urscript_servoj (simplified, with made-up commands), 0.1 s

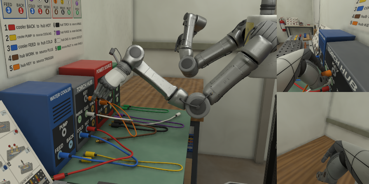R joints 57 -5 49 131 -42 -116 6, 504 -442 293, 37 21 -91, 43 -90 -3, 18, tips 15 27 134, 16 75 136, 7 47 80, -11 43 71. L joints 37 13 7 90 -27 -92 95, 739 442 197, 61 -1 -80, 2 -100 3, 4, tips 16 -37 134, 17 -66 135, 7 -49 67, -11 -47 60. Torso joints 740. Base. Camera 330 1410 507, 22 -94 -27, -97 -23 0
right: servoj([0.9929, -0.0876, 0.8566, 2.2853, -0.7274, -2.0224, 0.1035])
right: rq_move(212)
right: set_thumb([0.015, 0.027, 0.134])
right: set_index([0.016, 0.075, 0.136])
right: set_middle([0.007, 0.047, 0.080])
right: set_ring([-0.011, 0.043, 0.071])
left: servoj([0.6420, 0.2215, 0.1194, 1.5720, -0.4722, -1.6135, 1.6517])
left: rq_move(245)
left: set_thumb([0.016, -0.037, 0.134])
left: set_index([0.017, -0.066, 0.135])
left: set_middle([0.007, -0.049, 0.067])
left: set_ring([-0.011, -0.047, 0.060])
set_torso([0.740])
set_base([0.000, 0.000, 0.0000])

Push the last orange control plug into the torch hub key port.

right: set_index([0.016, 0.076, 0.136])
left: servoj([0.6519, 0.2226, 0.1188, 1.5515, -0.4719, -1.6045, 1.6577])
left: rq_move(255)
left: set_thumb([0.019, -0.055, 0.127])
left: set_index([0.020, -0.047, 0.128])
left: set_ring([-0.011, -0.046, 0.060])
set_base([0.000, 0.000, -0.0001])
